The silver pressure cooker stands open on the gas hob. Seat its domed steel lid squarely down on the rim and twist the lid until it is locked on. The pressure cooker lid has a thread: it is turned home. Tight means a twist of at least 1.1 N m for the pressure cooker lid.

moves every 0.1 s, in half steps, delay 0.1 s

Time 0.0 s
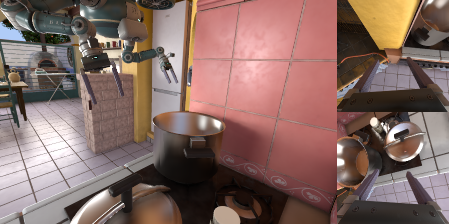C516 R451531389533593486412525460080e377465405 L510530536543583464444494418080e431489544

hold
R500502500 L500504500
R500512500e500512500 L500512500e500512500
R500524500e500524500 L500524500e500524500
R500536500e500538500 L500536500e500538500
R500546500e500544500 L500546500e500544500
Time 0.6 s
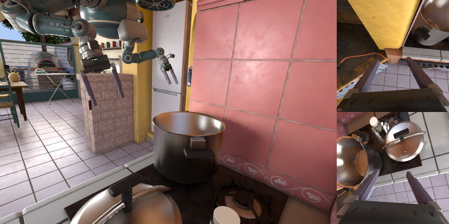C516 R451533389533593486412525460080e377467405 L510532536543583464444494418080e431491544

R500556500e501550501 L500556500e499548499
R500558500e501552501 L500558500e499548499
R500552500e501550501 L500552500e499548499
R500548500e500548500 L500546500e500548500
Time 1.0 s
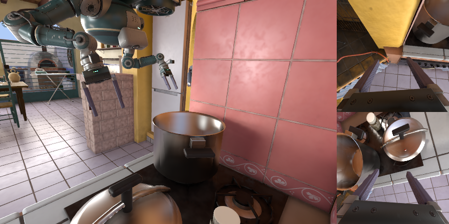C516 R451543389533593486412525460080e377476405 L510542536543583464444494418080e431500544

R500546500e500548500 L500546500e500548500
R500548500e500548500 L500548500e500548500
R500550500e500548500 L500550500e500548500
R500548500e500548500 L500548500e500548500
